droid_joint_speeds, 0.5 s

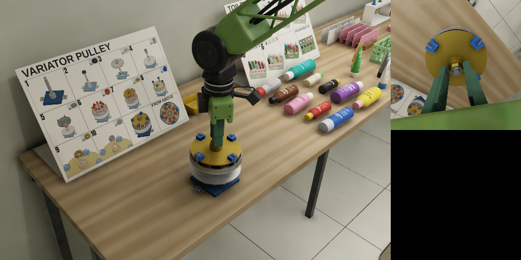R joints -1 41 92 0 48 -45, 916 11 924, 0 0 -100, -72 70 0, 27. Torso joints 567. Base. Camera 486 640 1495, 50 -64 -58, -79 -62 0

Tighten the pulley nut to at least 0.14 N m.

[0.00, 0.00, 0.00, 0.00, 0.00, -1.54, 0.74, 0.000, 0.000, 0.000, 0.000]
